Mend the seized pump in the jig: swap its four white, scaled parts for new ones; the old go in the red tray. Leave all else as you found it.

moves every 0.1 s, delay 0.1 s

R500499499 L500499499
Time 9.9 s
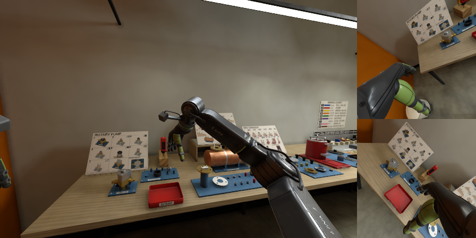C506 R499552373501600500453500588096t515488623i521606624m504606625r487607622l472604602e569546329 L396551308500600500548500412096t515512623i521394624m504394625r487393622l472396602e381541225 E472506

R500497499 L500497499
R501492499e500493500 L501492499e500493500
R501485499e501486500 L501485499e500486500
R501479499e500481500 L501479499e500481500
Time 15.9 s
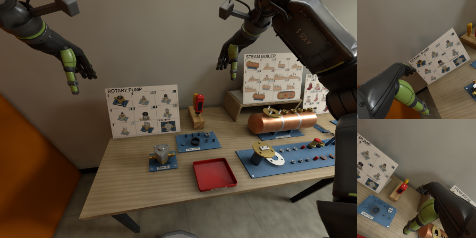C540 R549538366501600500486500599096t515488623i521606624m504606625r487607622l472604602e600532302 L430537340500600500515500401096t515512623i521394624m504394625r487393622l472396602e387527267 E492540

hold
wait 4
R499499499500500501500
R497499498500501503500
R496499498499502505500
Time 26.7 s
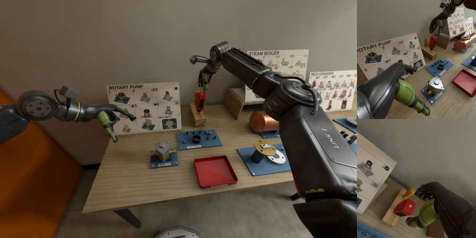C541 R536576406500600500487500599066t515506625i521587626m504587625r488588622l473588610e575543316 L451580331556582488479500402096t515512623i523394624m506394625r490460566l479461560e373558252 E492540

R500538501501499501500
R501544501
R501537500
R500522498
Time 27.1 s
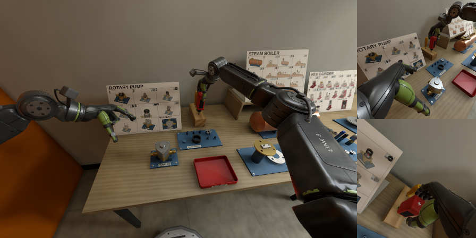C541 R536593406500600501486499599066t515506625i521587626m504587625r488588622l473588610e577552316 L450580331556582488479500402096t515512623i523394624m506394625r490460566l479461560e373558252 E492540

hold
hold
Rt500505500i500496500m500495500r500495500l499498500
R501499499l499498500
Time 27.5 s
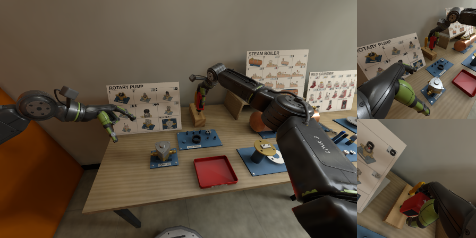C541 R536595406500600501486499599065t515507625i521587626m504586625r488586622l473586610e578553316 L451580331556582488479500402096t515512623i523394624m506394625r490460566l479461560e373558252 E492540

Ri500496500m500495500r500495500l500499499
Rt500504500i500496500m500495500r500495500l500502498
Rt500504500i500495500m500495500r500495500l499503498
Rt500504500m500495500r500495500l499504498
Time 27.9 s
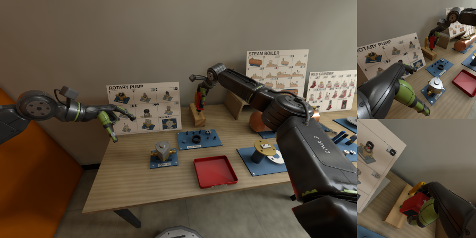C541 R536595406500600501486499599052t515513625i521581626m504579625r488579622l474582611e578553316 L451580331556582488479500402096t515512623i523394624m506394625r490460566l479461560e373558252 E492540

Rt500504500i500495500m500495500r500495500l499508498
Rt500504500i500495500m500495500r500495500
Rt500504500i500494500m500495500r500495500
Rt500504500i500494500m500495500r500495500
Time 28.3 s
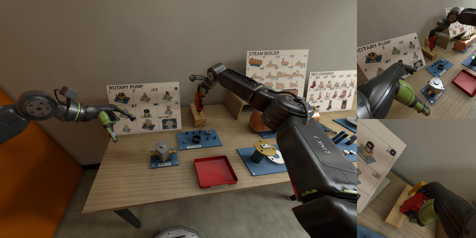C541 R536595406500600501486499599042t516517625i521574626m504573626r488573622l473589609e578553316 L451580331556582488479500402096t515512623i523394624m506394625r490460566l479461560e373558252 E492540

Rt499505500i500494500m500499500r500495500
Rt500501500i500498500m500499500r500494500l500501500
Rt501515497i500492498m500495498
Rt502530492i500485496m500491497l500499500
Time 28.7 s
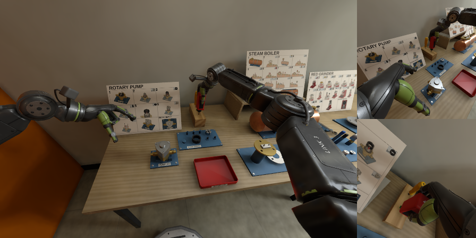C541 R536595406500600501486499599039t515518625i521572626m504572626r488567622l473590609e578553316 L451580331556582488479500402096t515512623i523394624m506394625r490460566l479461560e373558252 E492540

Rt504540485i499479493m500488496
Rt503538486
Rt503538486i499477493m500486496r500497500
Rl499503499
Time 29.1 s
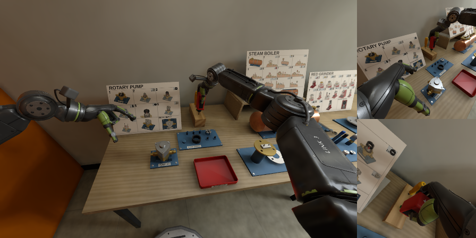C541 R536595406500600501486499599036t516521624i520572626m503572626r488566622l473585610e578553316 L451580331556582488479500402096t515512623i523394624m506394625r490460566l479461560e373558252 E492540

hold
R501498499
R501494499
R500488499
R500477499
R500469498
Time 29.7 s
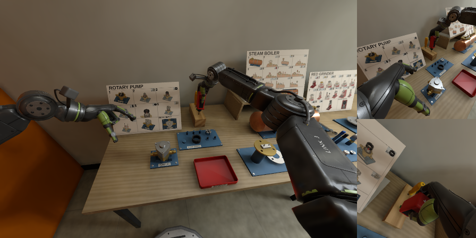C541 R536592406500600500486500599036t516521624i521572626m503572626r487566622l473585610e577551316 L451580330556582488479500402096t515512623i523394624m506394625r490460566l479461560e373558252 E492540

R500464498e492481501 L504498499501496498500
R500464499e490480500 L509498502502491496500
R500464499 L516499505504484493500
R499466497500501500500 L522498507505478491500
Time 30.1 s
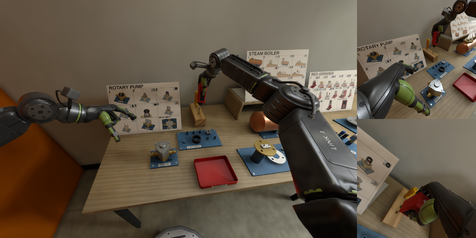C541 R536578406500600501486499599036t516521624i521572626m503572626r487566622l473585610e574543316 L453580332560580496489503401096t515512623i523394624m506394625r490460566l479461560e373558251 E492540

R493471487500505499500e494492500 L525497506506475490500e505513511
R485476476500510499500e504486496 L527497507507474489500e509521521
R479482468500514500500e506483495 L527497508507474488500
R475484463501517500500e503484495 L529495509507473487500
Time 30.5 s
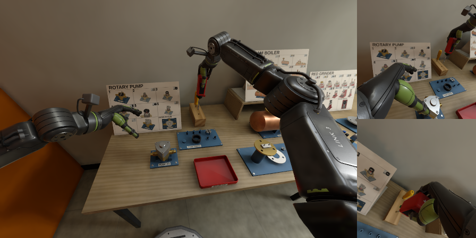C541 R531566400500600501496499600036t516521624i521572626m503572626r487566622l473585610e575537314 L465579336568569527526511404096t515512623i523394624m506394625r490460566l479461560e377565259 E492540

R473488460500518499500e495487497 L529496510507472487500
R473488460499519499500e486485499 L530496510508471487500
R472488460499519500500e482485499 L530497510507471487500
R472488460500518500500e478486500 L531497510507471487500
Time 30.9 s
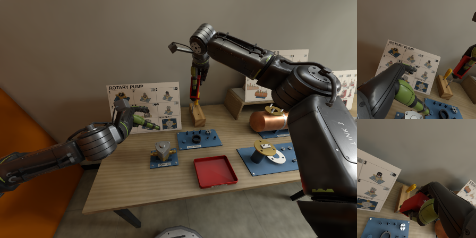C541 R519561383501600501524499597036t516521624i521572626m503572626r487566622l473586610e572530313 L478577342562550561565511425096t515512623i523394624m506394625r490460566l479461560e396578281 E492540

R472487460500518499500t501537486i500476493r500498499e473487500 L531498509507472488500
R474488462499517499500e472484498 L530498508506474489500e569510532
R479491470499513500500e477482495 L523499506504480492500e555506520
R486493480499508500500e483483494 L516498504503487495500e547532501
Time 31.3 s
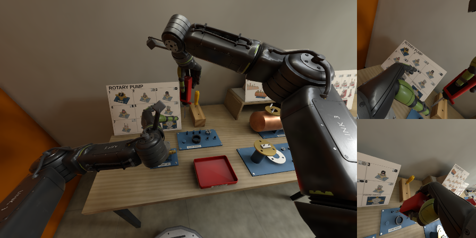C541 R507557366501600501548499588036t515521624i522572626m503572626r487565622l473586610e562523312 L490575347540534585590502457096t515512623i523394624m506394625r490460566l479461560e424583295 E492540

R492495489499504499500e490490496 L507500502502493497500e532540490
Rt503537486m501485495e495497499 L500501500500497499500e513520493
Le502505498
hold
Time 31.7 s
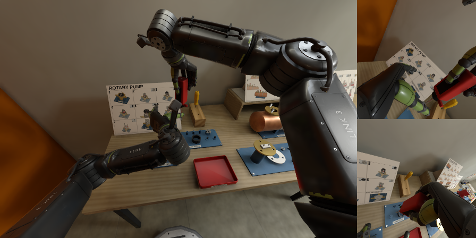C541 R505556363502600500553499585036t514521624i522572626m504572626r487565622l473586610e559521311 L492575348533531589594500465096t515512623i523394624m506394625r490460566l479461560e433594293 E492540

L501499499
L503498502
L505498507
L510498514501499501500
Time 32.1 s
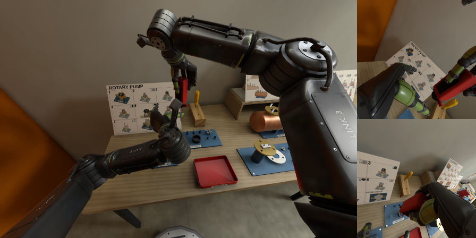C541 R505556363502600500553499585036t514521624i522572626m504572626r487564622l473586610e559521311 L493575350533531589594500465096t515512623i523394624m506394625r490460566l479461560e434593293 E492540

L516498521
L516498523501499500500
L511498521501499500500e512492505
Rt504537486 L503498514
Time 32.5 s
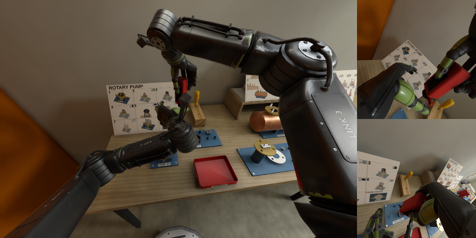C541 R504556363502600500553499585036t514521624i522572626m504572626r487564622l473586610e559520311 L499575359531530590594501467096t515512623i523394624m506394625r490460566l479461560e440591295 E492540

L495498507
L491498504
L490498504
R500498498500501500500 L493499502
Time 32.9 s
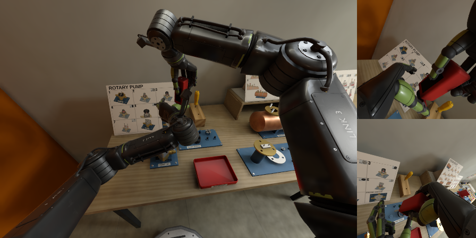C541 R504556363501600500553499585036t515521624i522572626m504572626r487564622l472587610e559521311 L497574363531530590594501467096t514514622i523394624m506394625r490460566l479461560e438590295 E492540

L497499499t502497501
R501499498500500500500 L501499488t502496502
L502499474i500504501m500504500
L491504469499505505500t501497501i500505501m500505500e481504495
